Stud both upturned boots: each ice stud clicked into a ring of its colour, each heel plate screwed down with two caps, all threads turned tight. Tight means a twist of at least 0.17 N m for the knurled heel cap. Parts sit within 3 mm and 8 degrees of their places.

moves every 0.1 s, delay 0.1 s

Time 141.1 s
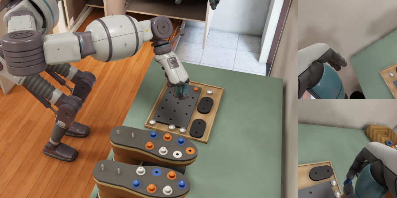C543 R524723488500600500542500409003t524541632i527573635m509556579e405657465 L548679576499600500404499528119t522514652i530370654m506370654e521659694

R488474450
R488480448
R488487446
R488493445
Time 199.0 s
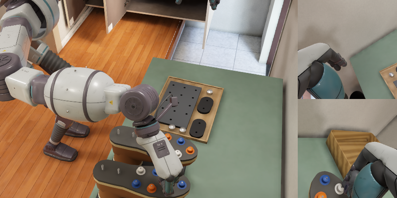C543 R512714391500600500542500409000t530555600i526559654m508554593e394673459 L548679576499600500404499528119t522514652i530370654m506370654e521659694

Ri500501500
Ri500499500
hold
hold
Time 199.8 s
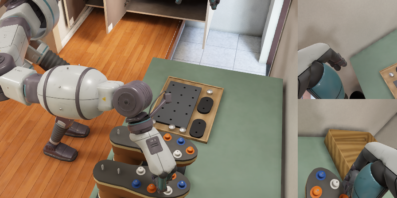C543 R505712392500600499542499409000t530555600i526559653m508554593e386674458 L548679576499600500404499528119t522514652i530370654m506370654e521659694

R484507502
R494509501i500501500e492508499
R499512500
R500515500
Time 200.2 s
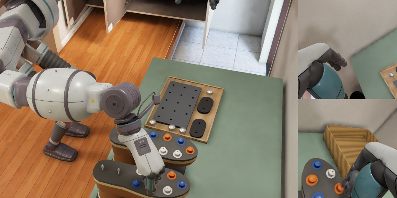C543 R501716392500600500542500409000t530554600i526560654m508554593e382677457 L548679576499600500404499528119t522514652i530370654m506370654e521660694

R500515500
R499517500
R499517499i500502501
R500516499i500500501
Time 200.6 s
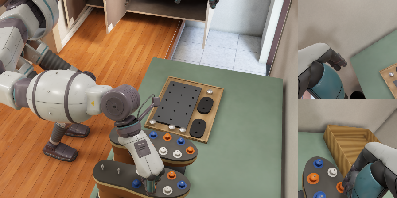C543 R501717393501600499542498409000t530554600i526560654m508554593e381678457 L548678577500600500404500528119t522514652i530370654m506370654e521659694

R500508499i500501500
R499500499i500499500
R499494499i499501501
R498490500i499502501
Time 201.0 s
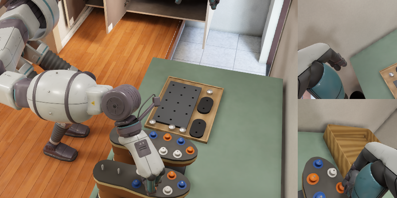C543 R501716392500600500542500409000t530555600i526561654m508554593e381677457 L548679576499600500404499528119t522514652i530370654m506370654e521659694

R490488504i500498499
R481490508
R475497508
R477503507i500499500
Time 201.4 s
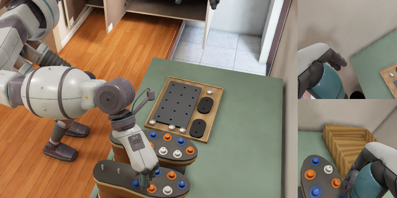C543 R494712395500600499542499409000t530555600i526559653m508554593e375678457 L548679576499600500404499528119t522514652i530370654m506370654e521659694

R485507504i500500501
R493509502i500499500
R499512501i500499500
R500515500
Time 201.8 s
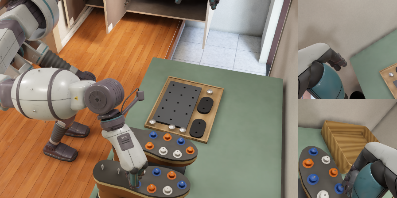C543 R490716396500600500542500409000t530555600i526560654m508554593e370681457 L548679576499600500404499528119t522514652i530370654m506370654e521659694

R500515500
R499518500
R499519499
R499517499
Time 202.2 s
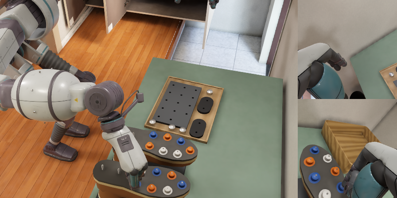C543 R490717397502600499542498409000t530554600i526560654m508554593e369681457 L548678577499600500404499528119t522514652i530370654m506370654e521659694

R499509499
R499500499
R500494499
R500490501
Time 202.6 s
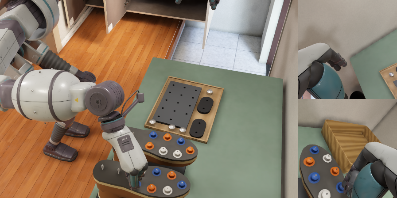C543 R490716396500600500542500409000t530554600i526560654m508554593e370680457 L548679576499600500404499528119t522514652i530370654m506370654e521659694

R502488511
R505490520
R507496524
R507502522e501504499
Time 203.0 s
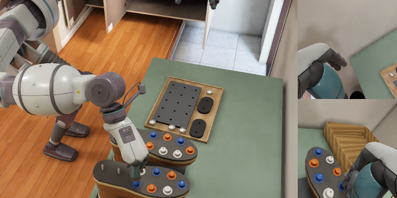C543 R491712403500600500542500409000t530554600i526560654m508554593e370679457 L548678576499600500404499528119t522514652i530370654m506370654e521659694

R504507515
R502510508
R501512502
R500515501
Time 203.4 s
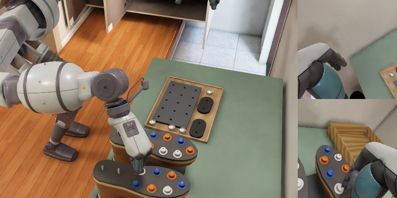C543 R493716407500600500542500409000t530554600i526560654m508554593e370681457 L548679576499600500404499528119t522514652i530370654m506370654e521659694

R500516500
R500518500
R500518500
R500517499
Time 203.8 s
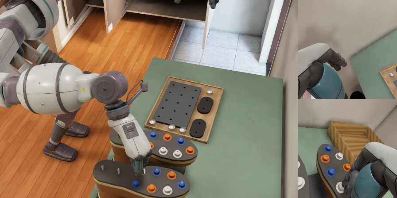C543 R493717408502600499542498409000t530554600i526560654m508554593e369681457 L548678577500600500404500528119t522514652i530370654m506370654e521659694

R500509499
R500500499
R500494500
R500490501
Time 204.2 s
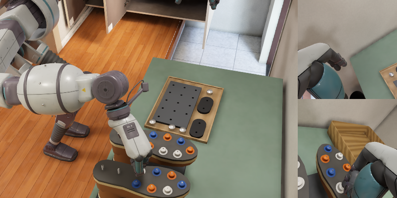C543 R493716407500600500542500409000t530554600i526560654m508554593e370681457 L548679576499600500404499528119t522514652i530370654m506370654e521659694

R500491501
hold
hold
R500501499
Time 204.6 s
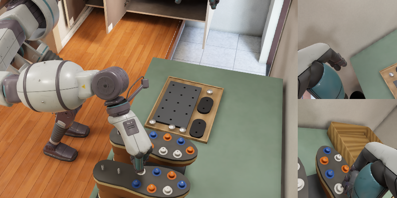C543 R493713408500600500542500409000t530554600i526560654m508554593e370680457 L548678576499600500404499528119t522514652i530370654m506370654e521659694

hold
hold
R500497500
R500493500
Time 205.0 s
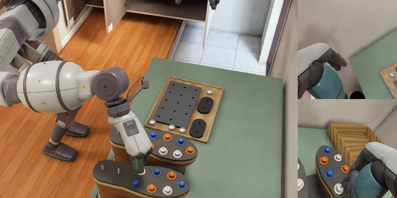C543 R493713407500600500542500409000t530554600i526560654m508554593e370680457 L548679576499600500404499528119t522514652i530370654m506370654e521659694

R500487500
R500484500
R500485500
R500489500
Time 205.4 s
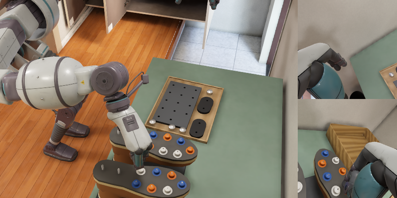C543 R493707407500600500542500409000t530554600i526560654m508554593e371679457 L548679576499600500404499528119t522514652i530370654m506370654e521659694

hold
hold
hold
Rt500501502i500504501
Rt499498521i498516504
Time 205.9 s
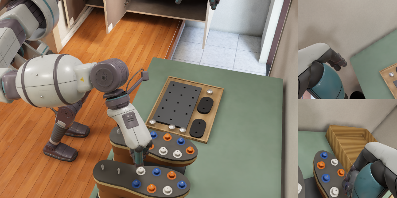C543 R493706407500600500542500409000t530554600i526560654m508554593e371678457 L548679576499600500404499528119t522514652i530370654m506370654e521659694

Rt495477547i496543505
Rt492449551i496555501
Rt493437531i498550496
Rt497455509
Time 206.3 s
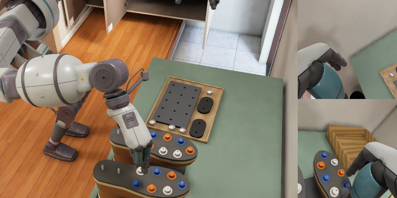C543 R493706407500600500542500409052t522511654i522612657m508554593e371678457 L548679576499600500404499528119t522514652i530370654m506370654e521659694

Rt499476498i500518495
Rt500491498
Rt500495499
hold
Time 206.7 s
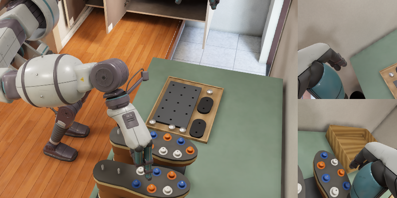C543 R493706407500600500542500409082t522487652i522624654m508554593e371678457 L548679576499600500404499528119t522514652i530370654m506370654e521659694

Rt500499500
hold
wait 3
R504500506500499500500t500503501i500498500
R509501513500497500500t500506501i500495500
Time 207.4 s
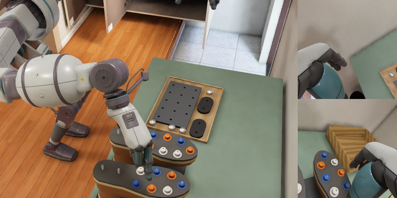C543 R493706407500600500542500409083t522486652i522624654m508554593e372678457 L548679576499600500404499528119t522514652i530370654m506370654e521659694

R517502524500494500500t500509501i500492500
R524503534500492500500t499511501i499494499
R530504542500490499500t499511500e514497500
R533505546500489499500t500511500i500495499e517499500
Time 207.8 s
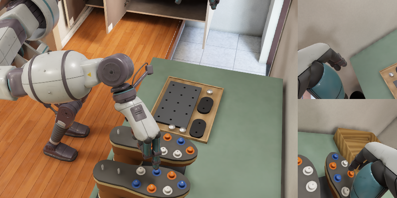C543 R501707419500600500550500414066t521497653i522613655m508554593e376677457 L548679576499600500404499528119t522514652i530370654m506370654e521659694

R533506547500489499500t500510500i500493500
R533505547500489499500t500509499i500490496
R533504547500489499500t500509494i500490491
R533505547500488499500t501510488i501492489
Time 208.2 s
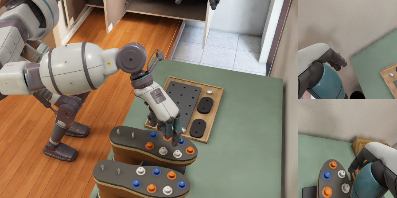C543 R515709438501600499564498423048t521510653i521603653m508554593e384674458 L548679576499600500404499528119t522514652i530370654m506370654e521659694

R532507546500488499500t502510485i501496492
R532510546500488499500t502506489i502496492e524499503
R531517543500488499500t501504493i501496493
R529526540500487499500t500501498i501498496
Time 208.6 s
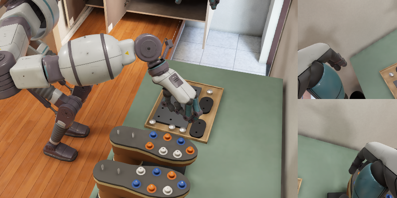C543 R529713458502600499576497435033t524521638i523595641m508554593e395673459 L548679576499600500404499528119t522514652i530370654m506370654e521659694

R525535535500488500500t500500499
R521543531500488500500
R519547526500489499500e515514501
R517549523500489499500
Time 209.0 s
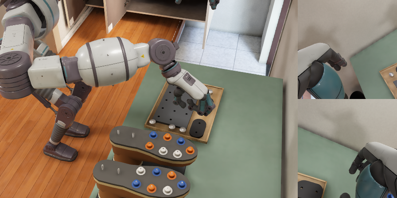C543 R540729473502600498587497450032t524522636i524594638m508554593e403675460 L548679576499600500404499528119t522514652i530370654m506370654e521659694

R515547520500490500500
R513542518500491500500
R510531514500493499500
R506519508500495499500
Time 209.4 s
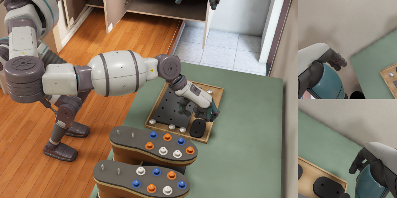C543 R546747481502600498593498463032t524522636i524594638m508554593e410680461 L548679576499600500404499528119t522514652i530370654m506370654e521659694

R502509503
R501502501
hold
hold
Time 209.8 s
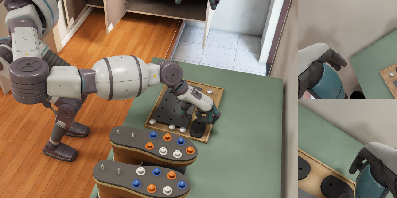C543 R547751482503600498594497466032t524522636i524594638m508554593e410680462 L548679576499600500404499528119t522514652i530370654m506370654e521659694

R500506500e499507499
R500513501e502507500
R500519501e502508500
R501518501
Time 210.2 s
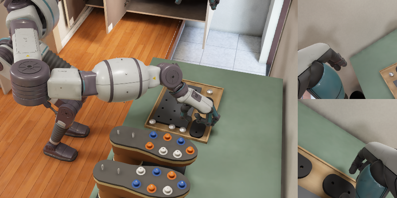C543 R548755483503600498594497466032t524522636i524594638m508554593e411682462 L548678576499600500404499528119t522514652i530370654m506370654e521659694

R500518501
R501512500
R501507499
R502504499
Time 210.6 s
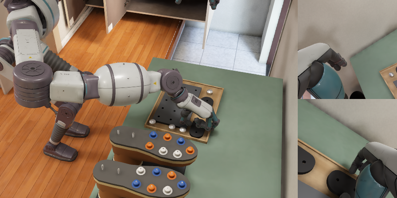C543 R548761483503600498594497466032t524522636i524594638m508554593e412684462 L548679576499600500404499528119t522514652i530370654m506370654e521659694

R503502499
R503502499
R503502499
R503501499
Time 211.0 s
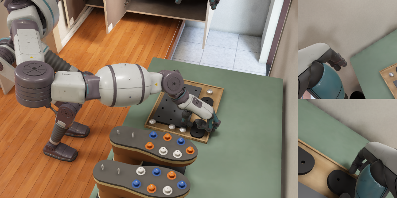C543 R549761483503600499594497466032t524522636i524594638m508554593e413684462 L548679576499600500404499528119t522514652i530370654m506370654e521659694

R503501499
R502501499i500499497
R499502500i501496497
R497503501i501496497
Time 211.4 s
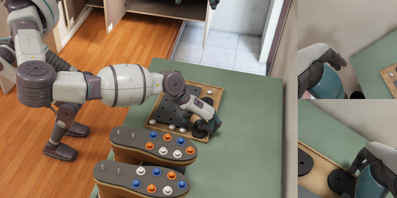C543 R550762482503600499594497466031t524522636i524593636m508554593e414684462 L548679576499600500404499528119t522514652i530370654m506370654e521659694

R497503501i501496499
Rt501500500i500498499
Rt500502500i500496499m500500498
Rm500500496
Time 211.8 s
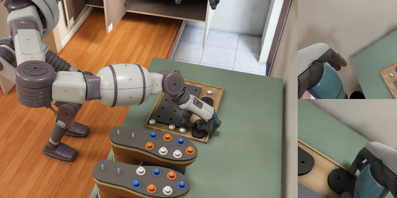C543 R549762482502600499594497466028t524524636i525591635m508554593e413684462 L548679576499600500404499528119t522514652i530370654m506370654e521659694

Rt500503499
Rm500500496
R499502500
R499500500i501495498m500500497
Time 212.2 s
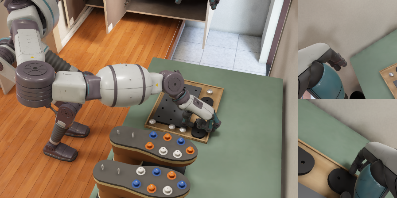C543 R549762483503600499594497466028t524524635i525591635m508555588e413684462 L548679576499600500404499528119t522514652i530370654m506370654e521659694

R499498500
R499494500t501504499i501494498m500500497
R500491500t501506499i501494499m500500497
R500488500
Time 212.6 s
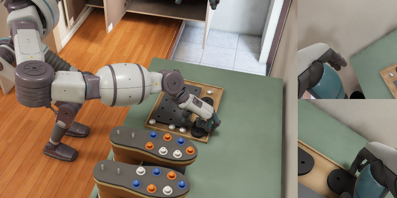C543 R549760483503600498594497466029t524523635i525590635m508555584e413683462 L548679576499600500404499528119t522514652i530370654m506370654e521659694

R499484499t500507498i501493498m500500497
R497474497500503500500
R493465493501506500500t500509497i501491497m500501497e491491498
R487458488501511501500e487490497
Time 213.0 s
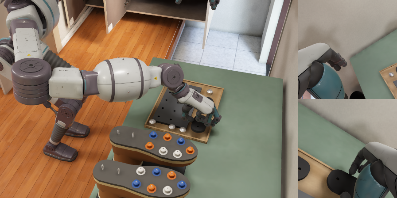C543 R547750481503600499592497462029t524523635i525590635m508555581e410680461 L548679576499600500404499528119t522514652i530370654m506370654e521659694

R481453483500515501500e485488496
R479450481499517501500t501509497i501492498m500500498
R478450480500518501500t501505498i501495500
R477454480500517501500t500496501i500502503m500499513
